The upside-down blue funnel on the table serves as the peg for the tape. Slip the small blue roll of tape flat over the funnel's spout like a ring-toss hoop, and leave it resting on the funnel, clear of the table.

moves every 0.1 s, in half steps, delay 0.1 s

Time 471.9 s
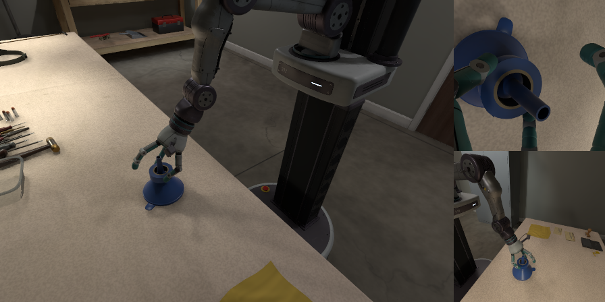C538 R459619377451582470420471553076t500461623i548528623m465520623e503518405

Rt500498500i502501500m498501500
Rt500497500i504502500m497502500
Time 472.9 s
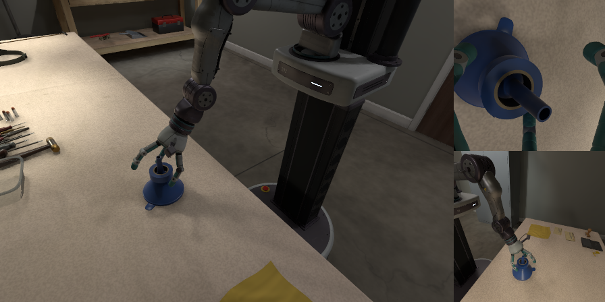C538 R459619377451582470420471553100t500443623i550529624m452528623e503518405

R511460510
R519440513
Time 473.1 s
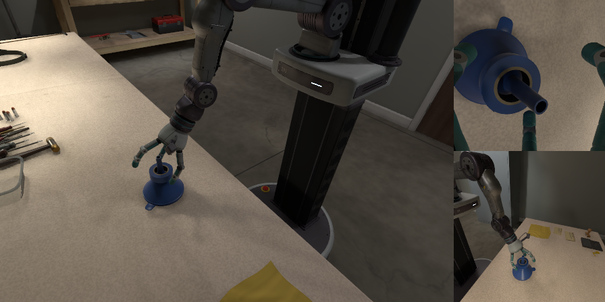C538 R459616378451582470420471553099t500443623i549528624m452528623e503517405

R525428517502500499500
R531420519
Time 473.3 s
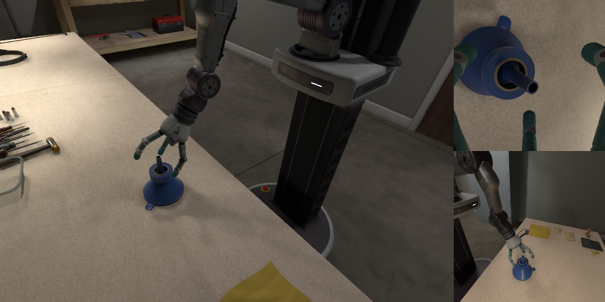C538 R461610379451582470420471553099t500443623i549528624m452528623e504511406

R532420522
R532426522502500499500
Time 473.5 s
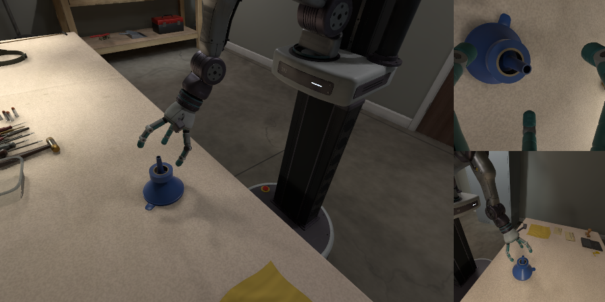C538 R465602381451582470420472552099t500443623i549528624m452528623e507503408

R527442521
R520458515
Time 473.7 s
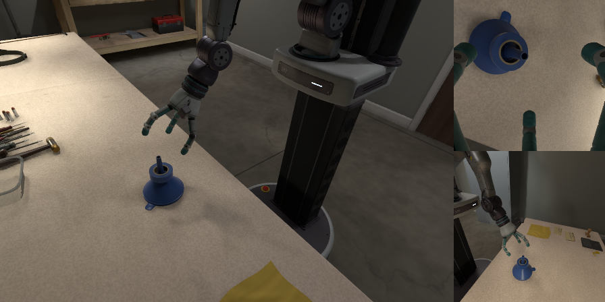C538 R468595383452582470419471552099t500443623i549528624m452528623e511495410

R513474509
hold
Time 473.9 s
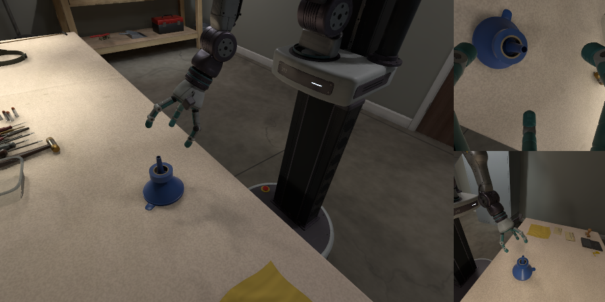C538 R470591384452582470419472552099t500443623i549528624m452528623e513491412

R501496502
hold
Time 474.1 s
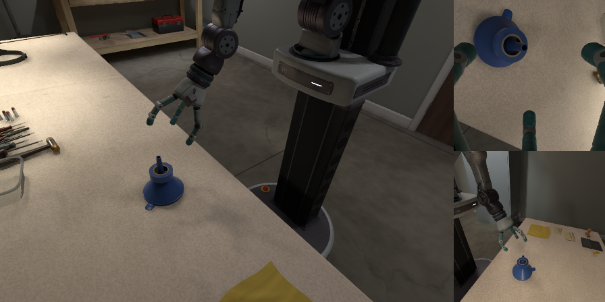C538 R470590385452583470419472552099t500443623i549528624m452528623e514489412

R499498503500500500500
hold
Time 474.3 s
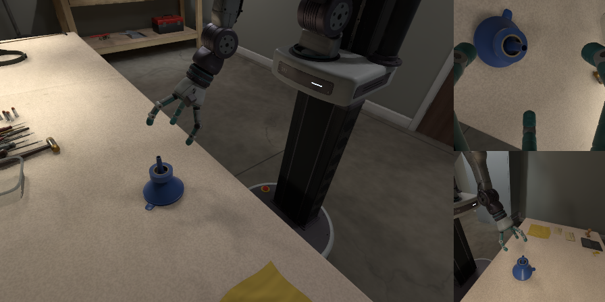C538 R470590385452583470419472552099t500443623i549528624m452528623e514489412

hold
R501500502
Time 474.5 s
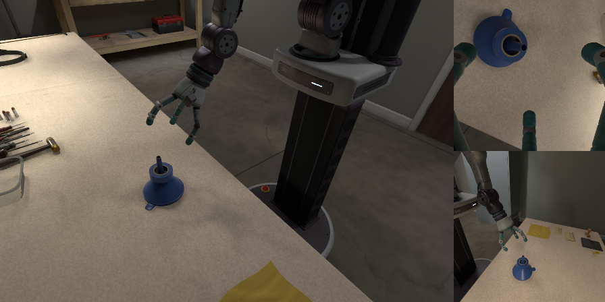C538 R470590385452583471419472552099t500443623i549528624m452528623e514489412

hold
hold
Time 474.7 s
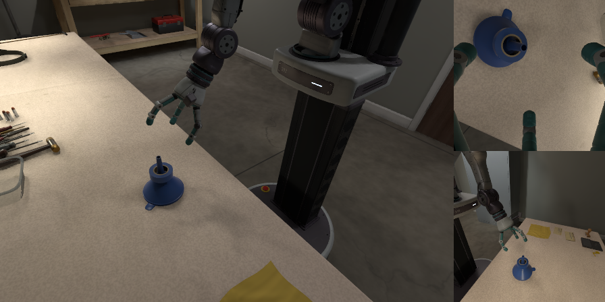C538 R470590385452583471419472552099t500443623i549528624m452528623e514489412

done
